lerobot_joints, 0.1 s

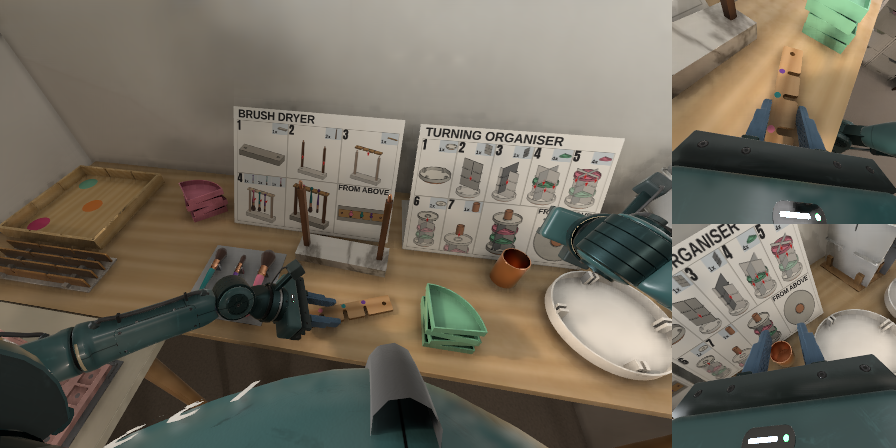R joints 35 58 -44 124 13 -85 -105, 513 -329 212, 75 -33 -57, -41 -91 -2, 37. L joints 18 46 -56 107 71 -30 143, 391 71 15, 30 -75 -59, -93 -37 0, 35. Torso joints 426. Base. Head 10 46. Camera 108 13 575, 69 12 -72, 17 -99 0
{"right_j1.pos": 34.6, "right_j2.pos": 57.8, "right_j3.pos": -43.8, "right_j4.pos": 124.0, "right_j5.pos": 12.9, "right_j6.pos": -85.1, "right_j7.pos": -105.5, "right_grip.pos": 34, "left_j1.pos": 18.3, "left_j2.pos": 46.3, "left_j3.pos": -55.7, "left_j4.pos": 106.5, "left_j5.pos": 70.8, "left_j6.pos": -30.4, "left_j7.pos": 143.0, "left_grip.pos": 32, "t1.pos": 425.9, "forward.pos": 0.0, "left.pos": 0.0, "turn_left.pos": 0.0, "pan.pos": 9.6, "tilt.pos": 45.8}

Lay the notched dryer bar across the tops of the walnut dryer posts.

{"right_j1.pos": 34.7, "right_j2.pos": 57.9, "right_j3.pos": -43.8, "right_j4.pos": 124.1, "right_j5.pos": 12.9, "right_j6.pos": -85.2, "right_j7.pos": -105.5, "right_grip.pos": 34, "left_j1.pos": 18.2, "left_j2.pos": 48.1, "left_j3.pos": -55.0, "left_j4.pos": 108.9, "left_j5.pos": 71.1, "left_j6.pos": -31.3, "left_j7.pos": 144.3, "left_grip.pos": 1, "t1.pos": 425.8, "forward.pos": -0.1, "left.pos": 0.0, "turn_left.pos": 0.0, "pan.pos": 9.4, "tilt.pos": 45.7}
